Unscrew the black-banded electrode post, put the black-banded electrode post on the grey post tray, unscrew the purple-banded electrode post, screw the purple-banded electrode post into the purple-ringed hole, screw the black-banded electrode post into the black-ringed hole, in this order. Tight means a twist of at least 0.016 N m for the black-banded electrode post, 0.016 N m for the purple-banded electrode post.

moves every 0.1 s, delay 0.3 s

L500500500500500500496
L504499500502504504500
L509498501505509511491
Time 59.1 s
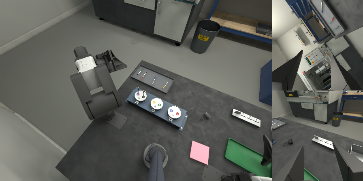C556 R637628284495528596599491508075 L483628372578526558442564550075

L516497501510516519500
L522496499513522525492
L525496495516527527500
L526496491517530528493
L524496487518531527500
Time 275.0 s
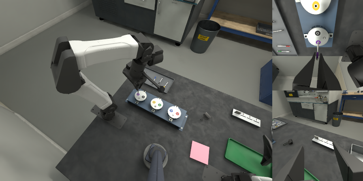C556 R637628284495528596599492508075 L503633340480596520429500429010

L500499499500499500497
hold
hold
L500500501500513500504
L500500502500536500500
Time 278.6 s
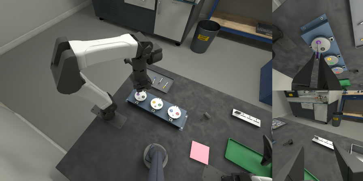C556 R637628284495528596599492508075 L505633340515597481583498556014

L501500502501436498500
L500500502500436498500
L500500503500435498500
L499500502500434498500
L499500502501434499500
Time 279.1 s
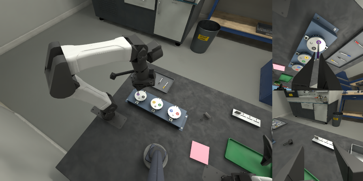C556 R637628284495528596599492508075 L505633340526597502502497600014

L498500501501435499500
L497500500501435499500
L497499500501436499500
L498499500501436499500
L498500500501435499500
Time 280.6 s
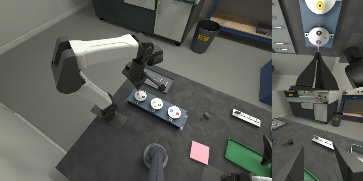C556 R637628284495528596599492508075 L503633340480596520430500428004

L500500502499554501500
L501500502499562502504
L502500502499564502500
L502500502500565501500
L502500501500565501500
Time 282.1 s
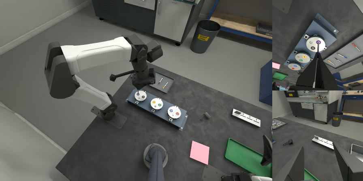C556 R637628284495528596599492508075 L505633340523597491545497589004

L499500497499565501500
L498500498499552500500
L499500498499530500500
L500500499
hold
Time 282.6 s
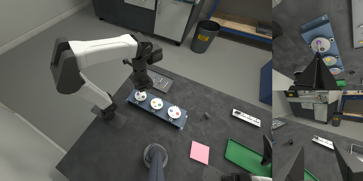C556 R637628284495528596599492508075 L504633339506597476598499519004

hold
L500500500500500500510
hold
hold
hold
L501500500500487500500
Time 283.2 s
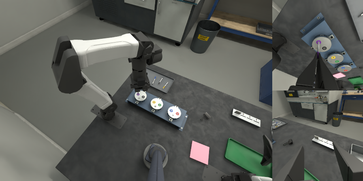C556 R637628284495528596599492508075 L504633339504597475599499510014

L502500501501464499500
L502500501501445499500
L502500501500436498500
L502500501500435498500
L501500502500436498500
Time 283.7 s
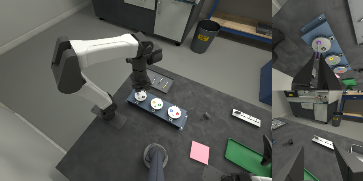C556 R637628284495528596599492508075 L505633340510597479593498537014

L501500502500435498500
L500500502500436498500
L500500502501435498500
L499500502501435499500
L499500502501434499500
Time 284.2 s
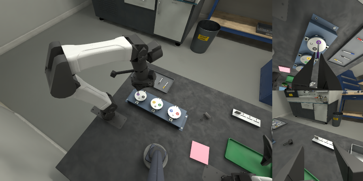C556 R637628284495528596599492508075 L505633340526597500513497599014

L499500501501434498500
L498500501501435498500
L497500500501435499500
L497500500501436499500
L497500500501435499500
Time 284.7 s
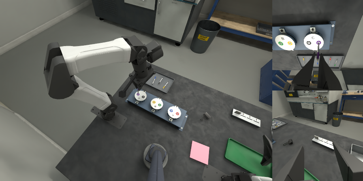C556 R637628284495528596599492508075 L504633341514596524419497558014

L498500499501435499500
L499500498501435499500
L499499499501448499496
L498499500501472500500
L499500500500490500497
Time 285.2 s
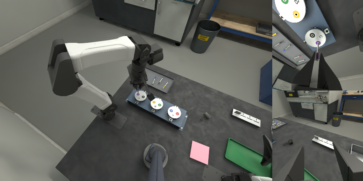C556 R637628284495528596599492508075 L503633340485596523414499448014

hold
L500500499499499500497
hold
L500500500500512500500
L501500501500535501504
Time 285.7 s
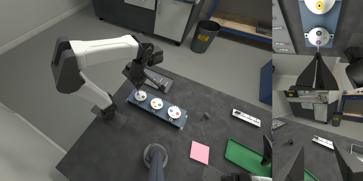C556 R637628284495528596599492508075 L503633340480596520430500429004

L501500502499555501500
L501500502499562501500
L502500502499564501500
L502500502500564501500
L502500501500565501500
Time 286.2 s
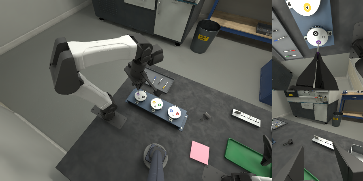C556 R637628284495528596599492508075 L503633341491596526405499469004

L503500501500565501500
L503500501500565501500
L504500501500564501500
L503500500500565501500
L503500499500564501500
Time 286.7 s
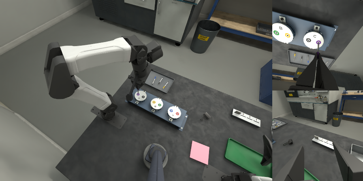C556 R637628284495528596599492508075 L504633341517596521427497568004

L502500499500565501500
L502500498500565501500
L501500498500565500500
L500500498500565500500
L500500498499566501500
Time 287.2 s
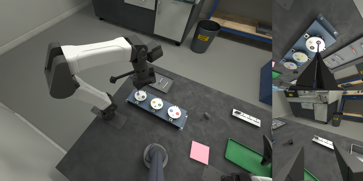C556 R637628284495528596599492508075 L505633340525597496525497597004

L499500498499565501500
L499500498499553501500
L499500498500530500500
hold
hold
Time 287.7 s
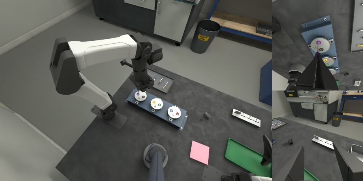C556 R637628284495528596599492508075 L504633339506597476598499519004

L500500500500501500510
hold
hold
L500500500500500500500
L500500500500496500500
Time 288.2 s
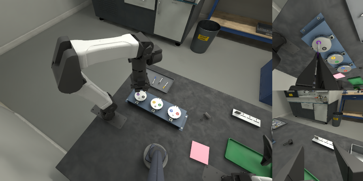C556 R637628284495528596599492508075 L504633339504597476599499510014

L501500501500476500500
L502500502500453499500
L503500502500439498500
L502500501501436498500
L501500501500436498500
L501500501500436498500
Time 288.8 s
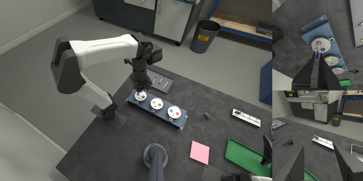C556 R637628284495528596599492508075 L505633340513597480588498547014

L501500501500435498500
L500500502500436499500
L499499502501436498500
L499499502501436498500
L498500502501436498500
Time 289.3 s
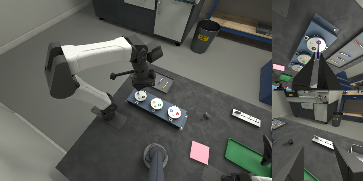C556 R637628284495528596599492508075 L505633340526597502502497600014

L498500501500435499500
L498500500500436499500
L498500500501436499500
L498500500501436499500
L498500500501436499500
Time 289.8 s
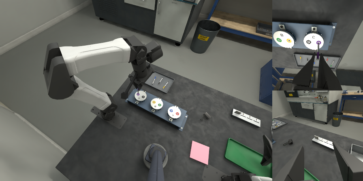C556 R637628284495528596599492508075 L504633341512596524413498550014

L498500499501436499500
L498499498501440500496
L498499499501459500500
L499500500501481500497
L500500500500495500500
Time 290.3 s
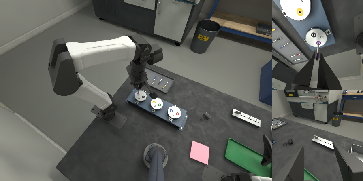C556 R637628284495528596599492508075 L503633340486596523413500450012

L500500500500499500497
hold
L500500500500504500500
L500500501499523501504
L500500502500546501500
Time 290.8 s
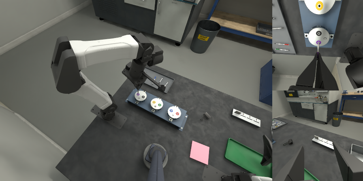C556 R637628284495528596599492508075 L503633340481596520429501429004

L501500502500560501500
L501500502499564501500
L502500502499564502500
L502500501500564501500
L503500501500564501500
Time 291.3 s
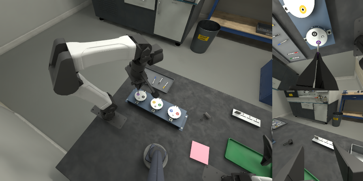C556 R637628284495528596599492508075 L503633341494596528402499480004

L503500501500565501500
L503500501500565501500
L503500501500565501500
L503500500500565501500
L502500499500564501504
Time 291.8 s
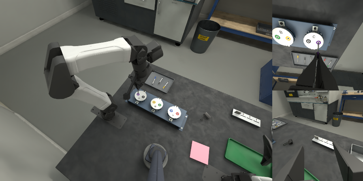C556 R637628284495528596599492508075 L504633341518596519435497576004

L502500498500564501500
L501500498500564501500
L501500498499565500500
L500500497499566501500
L500500497499565501500
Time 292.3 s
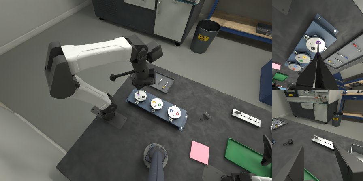C556 R637628284495528596599492508075 L505633340524597494535497594004

L499500498499560501500
L499500498499541500500
L500500499499519500500
hold
hold
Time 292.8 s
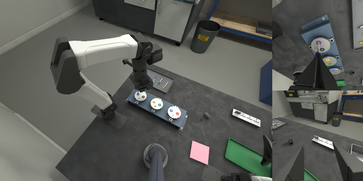C556 R637628284495528596599492508075 L504633340505597476598499519004

L501500499500501499510
hold
hold
hold
L501500500500496500500
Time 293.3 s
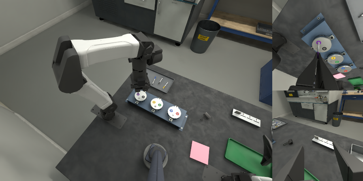C556 R637628284495528596599492508075 L504633339503597476599499510014

L501500501500476499500
L502500502500453499500
L503500501500440498500
L503500501501437498500
L502500501500436498500
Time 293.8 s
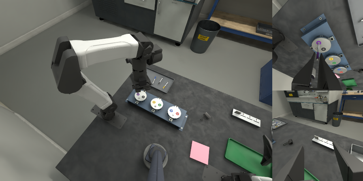C556 R637628284495528596599492508075 L504633340510597478593499538014

L501500501500436498500
L500500502500435498500
L499500502501436499500
L499500502501435498500
L499500502501435498500
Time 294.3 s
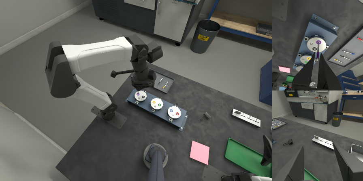C556 R637628284495528596599491508075 L505633340526597499513497599014

L499500502500436498500
L499500501500436499500
L498500500501436499500
L497500500501436499500
L497499500501436499500
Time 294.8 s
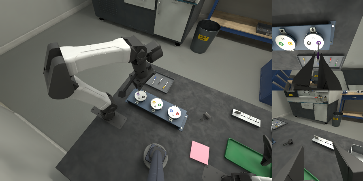C556 R637628284495528596599492508075 L504634341512596524414498551014

L498499499501435499500
L498500499501436499500
L498500498501440499496
L498500499501459500500
L499500500501481500496
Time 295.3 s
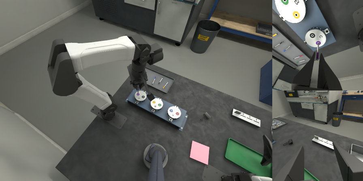C556 R637628284495528596599492508075 L503634340486596523413500450014

L500500500500495500497
hold
L500500499500500501497
hold
hold
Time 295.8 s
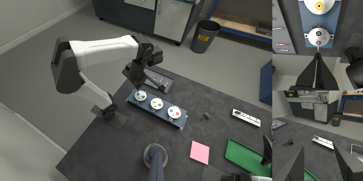C556 R637628284495528596599492508075 L503634340481596520429500430005

L500500500499504500504
L500500501499523500500
L500500502500546501500
L501500502500559501500
L501500503499564501500
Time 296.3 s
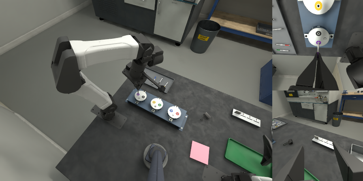C556 R637628284495528596599492508075 L503634340482596522422500437004

L502500502499564502500
L503500502500565501500
L503500501500565501500
L503500501500565501500
L503499501500565501500
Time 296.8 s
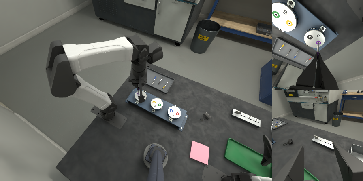C556 R637628284495528596599492508075 L503634341507596527406498533004

L503499501500564501500
L503499500500564500500
L503500499500565500500
L502500498500565500500
L502500498500566501500
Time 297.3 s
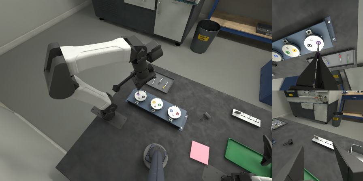C556 R637628284495528596599492508075 L504633341525597507483497598004

L501500498500565501500
L500500498499564501500
L500500497499564501500
L499499497499561501500
L499499498499541500500
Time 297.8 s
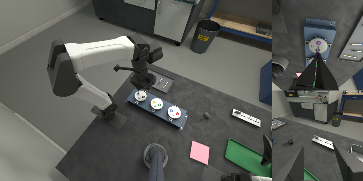C556 R637628284495528596599492508075 L505634340514597480584498554004

hold
hold
hold
L501499499500501500510
hold
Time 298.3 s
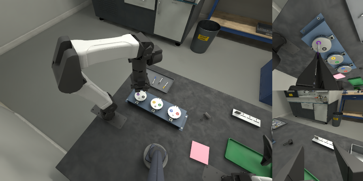C556 R637628284495528596599492508075 L504634339503597476599499510004

hold
L500500500
L501500500500487499500
L501500501500464499500
L502500501500445499500
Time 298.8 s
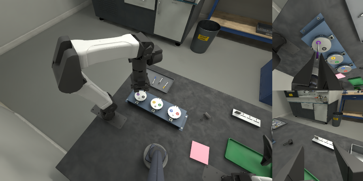C556 R637628284495528596599492508075 L504634339503597476600499510014

L502500501500438498500
L502500501500437498500
L501500502500437498500
L501500502500435498500
L500500502501435498500
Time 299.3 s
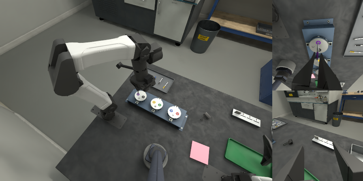C556 R637628284495528596599492508075 L505634340521597487562497578014

L499500502501435499500
L499500502500435498500
L499500502500435498500
L498500501501436499500
L497500501501436499500
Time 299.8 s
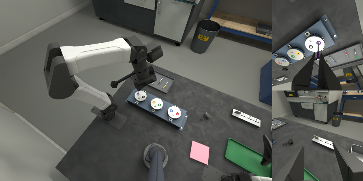C556 R637628284495528596599492508075 L504634341523597513461497592014

L497500500501436499500
L498499500501436499500
L498499499501436499500
L498500499501436499500
L498500498501437499500
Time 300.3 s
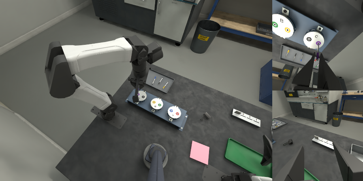C556 R637628284495528596599492508075 L503634340502596527401498512014

L499500499501449500496
L499499500501471500500
L499500501500490500497
L500500500500498500500
L500500499500500500497
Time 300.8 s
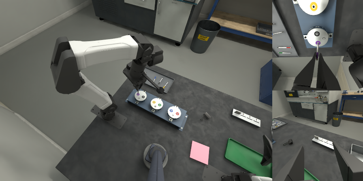C556 R637628284495528596599492508075 L503634340481596520427500432010

hold
L500500500500512500500
L500500502500535501500
L500500503500554501500
L501500502499562501504
